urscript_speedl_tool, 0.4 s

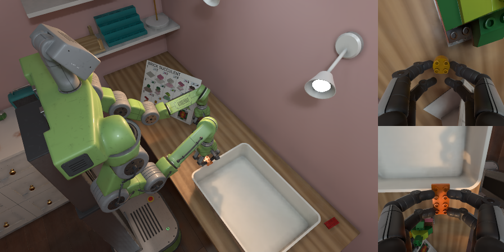R 43 1028 637, 0 100 1, -84 0 -54, 19, tips 18 -17 131, 18 17 131, -18 17 131, -18 -18 131. L 32 1138 968, 0 100 0, -98 0 -18, 28, tips 18 22 147, 18 -22 147, -18 -15 145, -18 15 145. Base. Camera 1195, -3 77 64, 100 4 0

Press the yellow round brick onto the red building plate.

speedl(in_tool([-0.066, -0.090, -0.001, 0.00, 0.00, 0.00]), a=5) # right
rq_move(247) # right
set_thumb([0.000, 0.000, 0.000]) # right
set_index([0.000, 0.000, 0.000]) # right
set_middle([0.000, 0.000, 0.000]) # right
set_ring([0.000, 0.000, 0.000]) # right
speedl(in_tool([-0.009, 0.058, -0.078, 0.11, -0.05, 0.35]), a=5) # left
rq_move(235) # left
set_thumb([0.000, -0.054, -0.026]) # left
set_index([0.000, 0.074, -0.043]) # left
set_middle([0.000, 0.076, -0.040]) # left
set_ring([0.000, -0.076, -0.040]) # left
set_base([0.000, 0.000, 0.000])
